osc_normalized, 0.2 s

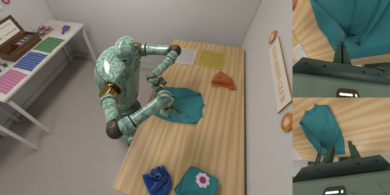R 502 -221 1037, 9 25 -96, -8 -96 -26, 42. L 393 54 903, 35 33 -88, -57 -67 -48, 3. Base. Camera 612 -736 1894, -27 54 -80, 94 34 -8

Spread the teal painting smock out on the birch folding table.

[0.009, -0.049, -0.003, 0.016, 0.001, 0.002, 0.23, -0.018, -0.142, -0.134, 0.057, -0.012, -0.143, 1.00, 0.000, 0.000, 0.000]
